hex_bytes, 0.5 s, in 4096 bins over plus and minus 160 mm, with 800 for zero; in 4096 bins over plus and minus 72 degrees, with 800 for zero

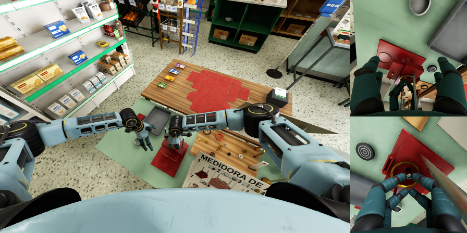R -13 676 253, -9 100 -1, 8 0 -100, 10, tips 19 -12 131, 19 14 131, -19 8 130, -19 -8 130. L -144 641 270, 26 97 -1, 4 0 100, 112, tips 19 66 131, 19 -66 131, -19 -66 131, -19 66 131. Base. Camera 801, 0 84 55, 100 0 0

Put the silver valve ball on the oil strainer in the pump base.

81D7F6879800800800FFF800800800800800800800800800800800800800800800800800800000800800800800800800800800800800800800800800800
